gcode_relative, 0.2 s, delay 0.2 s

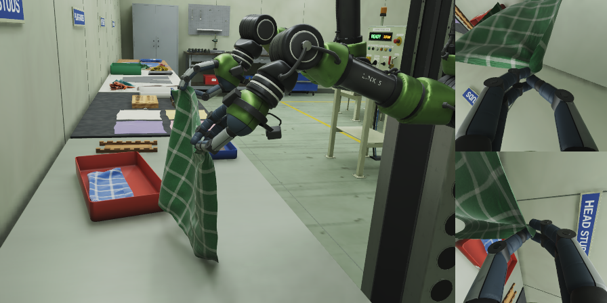R 496 -129 1184, 93 13 -35, 35 -1 94, 0, tips 0 -3 146, 12 6 147, -12 5 147. L 500 137 1119, 55 -54 -64, 28 84 -47, 0, tips 0 1 145, 12 -8 147, -12 -2 146. Base. Camera 618 836 1316, -22 -93 -29, -97 22 4

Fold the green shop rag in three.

T1 G91 G1 X0.7 Y-0.5 Z-6.1 A-0.1 B1.3 C-0.8 S0.0
T2 G91 G1 X-0.5 Y1.8 Z0.2 A2.2 B-2.3 C-4.1 S0.2
